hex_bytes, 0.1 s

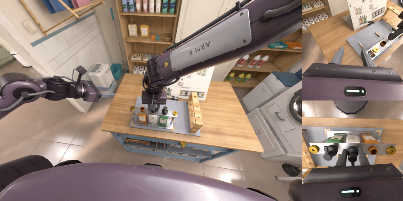R 14 454 296, 0 100 0, -100 0 3, 31. L -217 387 356, 57 64 52, 67 0 -74, 50. Base. Camera 1512, 0 79 61, 100 0 0

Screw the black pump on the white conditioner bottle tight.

8008077FF801804961C5A8008008008008008008C9800800800
